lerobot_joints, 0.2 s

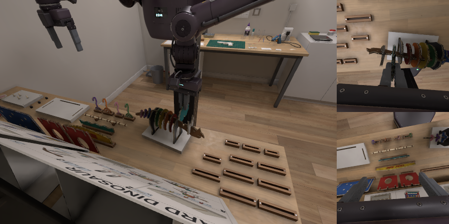R joints -17 134 24 119 -67 35 143, 412 -303 425, 0 0 -100, 0 100 0, 110. L joints 101 44 -118 126 -69 -5 -15, 353 156 223, 0 -1 -100, -7 -100 1, 6. Torso joints 856. Base. Camera 798 323 586, -68 -36 -64, -43 90 -5
{"right_j1.pos": -17.1, "right_j2.pos": 133.7, "right_j3.pos": 23.6, "right_j4.pos": 119.4, "right_j5.pos": -66.9, "right_j6.pos": 35.3, "right_j7.pos": 142.8, "right_grip.pos": 100, "left_j1.pos": 100.8, "left_j2.pos": 43.7, "left_j3.pos": -117.6, "left_j4.pos": 126.0, "left_j5.pos": -68.7, "left_j6.pos": -5.3, "left_j7.pos": -14.7, "left_grip.pos": 5, "t1.pos": 856.2, "forward.pos": 0.0, "left.pos": 0.0, "turn_left.pos": 0.0}

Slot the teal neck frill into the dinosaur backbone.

{"right_j1.pos": -17.1, "right_j2.pos": 133.7, "right_j3.pos": 23.6, "right_j4.pos": 119.4, "right_j5.pos": -66.9, "right_j6.pos": 35.3, "right_j7.pos": 142.8, "right_grip.pos": 100, "left_j1.pos": 96.9, "left_j2.pos": 42.8, "left_j3.pos": -119.4, "left_j4.pos": 123.5, "left_j5.pos": -65.9, "left_j6.pos": -9.2, "left_j7.pos": -16.7, "left_grip.pos": 0, "t1.pos": 856.3, "forward.pos": 0.1, "left.pos": -0.1, "turn_left.pos": 0.0}
